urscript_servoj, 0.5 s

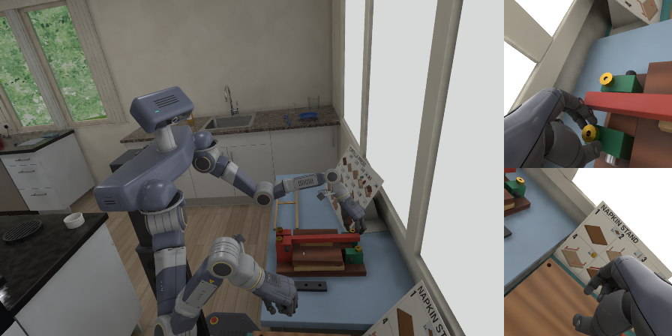R joints 73 45 -41 115 55 -105 -6, 414 -359 242, 0 0 -100, 99 17 0, 18, tips 15 24 125, 16 69 125, 7 44 74, -10 40 66, -22 39 59. L joints 1 54 -1 47 28 -75 -48, 672 120 100, 0 0 -100, -69 72 0, 22, tips 16 -30 124, 25 -67 126, 6 -69 125, -10 -40 64, -21 -40 57. Torso joints 658. Base. Camera 487 -846 887, -18 88 -43, 98 13 -13
servoj([1.2761, 0.7894, -0.7146, 2.0127, 0.9540, -1.8328, -0.1107]) # right
rq_move(208) # right
set_thumb([0.015, 0.024, 0.125]) # right
set_index([0.016, 0.069, 0.125]) # right
set_middle([0.007, 0.044, 0.074]) # right
set_ring([-0.010, 0.040, 0.066]) # right
set_little([-0.022, 0.039, 0.059]) # right
servoj([0.0150, 0.9390, -0.0199, 0.8129, 0.4860, -1.3014, -0.8327]) # left
rq_move(196) # left
set_thumb([0.016, -0.030, 0.124]) # left
set_index([0.025, -0.067, 0.126]) # left
set_middle([0.006, -0.069, 0.125]) # left
set_ring([-0.010, -0.040, 0.064]) # left
set_little([-0.021, -0.040, 0.057]) # left
set_torso([0.658])
set_base([0.000, 0.000, 0.0000])

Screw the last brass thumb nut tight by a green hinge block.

servoj([1.2767, 0.7892, -0.7143, 2.0125, 0.9544, -1.8324, -0.1116]) # right
set_thumb([0.015, 0.023, 0.125]) # right
set_little([-0.021, 0.039, 0.059]) # right
servoj([-0.0546, 0.8293, -0.0306, 1.0067, 0.2078, -1.2155, -0.2977]) # left
rq_move(199) # left
set_thumb([0.016, -0.031, 0.124]) # left
set_middle([0.006, -0.065, 0.125]) # left
set_ring([-0.010, -0.040, 0.063]) # left
set_base([0.000, 0.000, -0.0002])
